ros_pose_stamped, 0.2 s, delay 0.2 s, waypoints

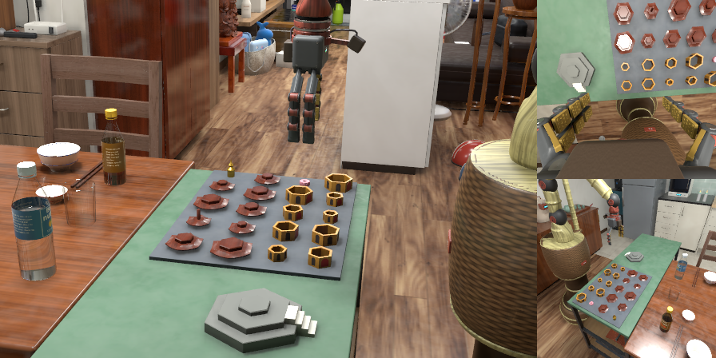R 486 114 276, 0 0 -100, 0 -100 0, 132. Base. Camera 303 1299 649, 20 -91 -37, -98 -22 2
pose: {position: {x: 0.4859, y: 0.1139, z: 0.2758}, orientation: {x: 1.000, y: 0.000, z: -0.002, w: 0.001}}
gripper: {position: 0.1320}
base: {forward: 0.0000, left: 0.0000, turn_left: 0.000}

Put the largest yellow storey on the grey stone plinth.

pose: {position: {x: 0.4835, y: 0.1154, z: 0.2758}, orientation: {x: 1.000, y: 0.000, z: -0.001, w: 0.001}}
base: {forward: 0.0074, left: -0.0126, turn_left: 0.033}
